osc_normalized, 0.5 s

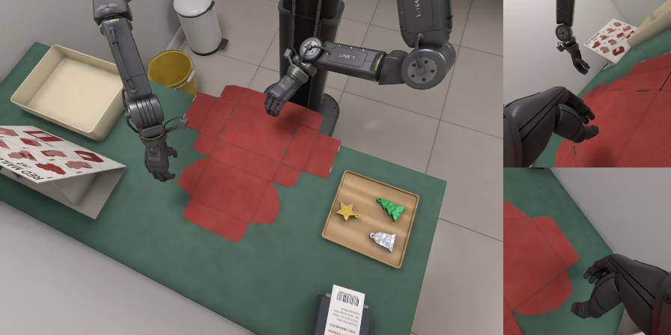R 626 -148 119, -20 -5 -98, 95 24 -20, 44, tips 13 11 105, 18 68 106, 3 67 105, -10 68 102, -23 70 92. L 331 29 74, 40 -17 -90, -83 36 -43, 10, tips 13 -26 105, 18 -48 106, 3 -50 105, -10 -50 102, -23 -54 92. Base. Camera 778 244 869, -29 -22 -93, -40 91 -9

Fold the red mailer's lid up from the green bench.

[0.020, 0.017, 0.002, 0.000, 0.000, 0.000, -0.08, 0.000, 0.000, 0.000, 0.000, 0.000, 0.000, 0.000, 0.000, 0.000, 0.000, 0.000, 0.000, 0.000, 0.000, 0.000, -0.233, -0.006, -0.163, -0.089, -0.198, -0.013, 1.00, -0.004, -0.051, 0.001, 0.000, 0.022, 0.001, 0.000, 0.038, 0.001, 0.000, 0.038, 0.001, -0.002, 0.053, 0.001, 0.000, 0.000, 0.000]
